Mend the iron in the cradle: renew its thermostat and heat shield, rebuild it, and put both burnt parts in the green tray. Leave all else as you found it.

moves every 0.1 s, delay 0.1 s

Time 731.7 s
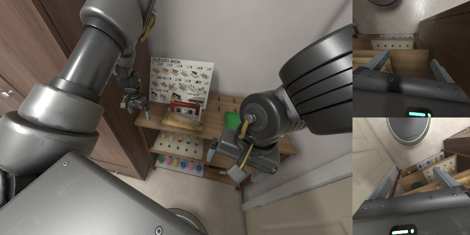C547 R539589285500600500411500545110e598502276 L451622368500600500411500545110e478503337 E527546

hold
R500498500 L500498500
R500493500e500493500 L500493500e500493500
R500486500e500486500 L500486500e500486500
R500479499e500479500 L500479500e500479500
R500474499e500476499 L500474499e500475498
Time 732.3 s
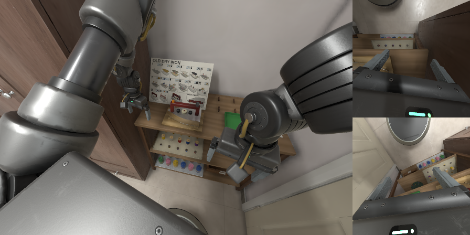C547 R539589285500600500411500545110e598500276 L451621369500600500411500545110e478502337 E527546

R500472500e500474498 L500471500e500473498
R500473500e500474498 L500473500e500474498
R500476500e500476499 L500476500e500476499
R500479500e500478500 L500479499e500479501
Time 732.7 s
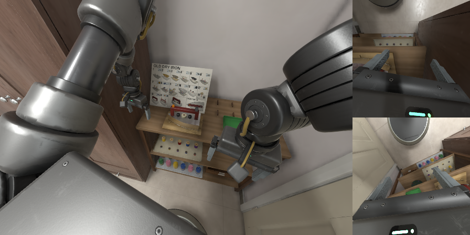C547 R539587285500600500411500545110e598499275 L451620369500600500411500545110e478500337 E527546

R500479500e500479501 L500479499e500479501
R500478500e500478501 L500478500e500478501
R500476500e500477500 L500476500e500477500
R500477500e500477500 L500477500e500477500
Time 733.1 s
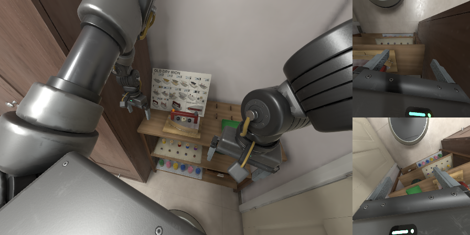C547 R539587285500600500411500545110e598499275 L451620369500600500411500545110e478501337 E527546

R500477499e500477500 L500478500e500478500
R500478499e500478500 L500478500e500478500
R500478500e500478500 L500478500e500478500
R500480500e500479501 L500480500e500479501
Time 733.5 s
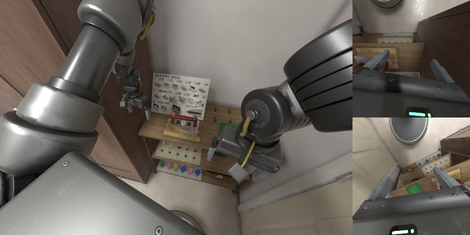C547 R539587285500600500411500545110e598499275 L451620369500600500411500545110e478501337 E527546

R500485500e499482504 L500485499e500483504
R500492500 L500491499
L500497500
hold
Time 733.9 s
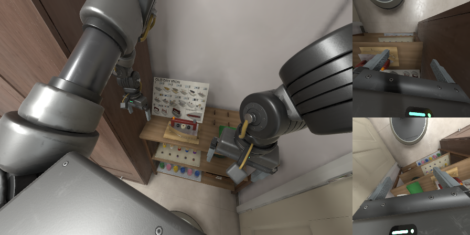C547 R539589285500600500411500545110e598502276 L451622368500600500411500545110e478503338 E527546

hold
hold
hold
L499505494500502500500e508507501
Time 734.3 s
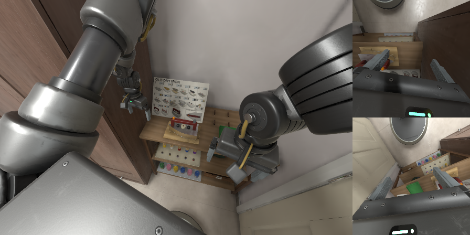C547 R539589285500600500411500545110e598502276 L451621368500600500411500545110e478503337 E527546

L499513487500504500500e516516503
L498523477500506500500e527530506
L498530471500509500500e530540507
L497537465500512500500e525545509
